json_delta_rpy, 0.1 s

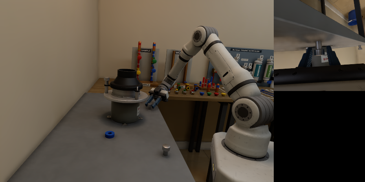R 511 -200 847, 28 82 -50, -95 32 0, 36. Camera 268 748 1175, 32 -91 -25, -94 -34 6

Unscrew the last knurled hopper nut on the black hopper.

{"arm": {"position": {"x": -0.9, "y": -0.5, "z": 8.1}}}
